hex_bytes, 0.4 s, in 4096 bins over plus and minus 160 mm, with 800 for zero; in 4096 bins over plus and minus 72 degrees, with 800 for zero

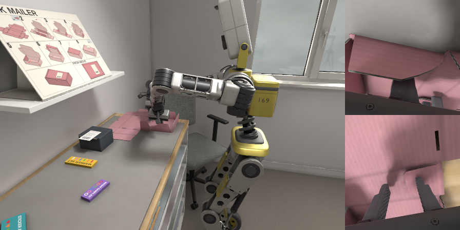R -130 506 1227, -2 99 -10, 20 10 97, 45. L -62 514 1119, 8 91 42, -98 -1 21, 0. Base. Camera 543, 0 37 93, 100 -1 0

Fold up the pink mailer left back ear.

801A9C6B37947FF800CBC7AE80373D7E97FF7FAFF4800800800
